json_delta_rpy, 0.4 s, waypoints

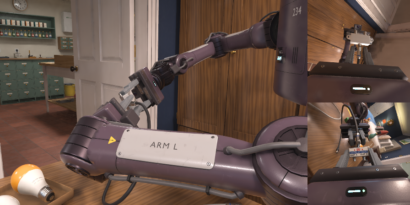R 535 -16 162, 34 90 -29, 49 9 86, 54. L 520 22 164, -15 -94 31, 58 17 79, 23. Base. Camera 401 631 294, 11 -97 -20, -99 -11 1

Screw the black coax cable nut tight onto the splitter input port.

{"right": {"position": {"x": 0.2, "y": -0.3, "z": -0.1}, "rotation": {"roll": 0.1, "pitch": 0.0, "yaw": 0.0}, "grip": 0.36}, "left": {"position": {"x": -0.5, "y": -1.3, "z": -1.2}, "rotation": {"roll": -4.2, "pitch": 8.1, "yaw": 3.4}, "grip": 0.07}, "base": {"forward": 0.1, "left": -0.1, "turn_left": 0.0}}
